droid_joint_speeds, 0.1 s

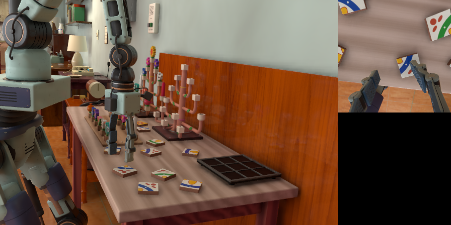R joints 17 32 4 136 -10 12 -53, 346 -70 55, 0 0 -100, 77 -64 0, 70. Torso joints 391. Camera 569 -1005 379, -9 98 -20, 99 10 6

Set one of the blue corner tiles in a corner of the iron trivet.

[0.23, 0.10, 0.06, -0.24, -0.07, 0.16, -0.18, 0.49, 0.000]
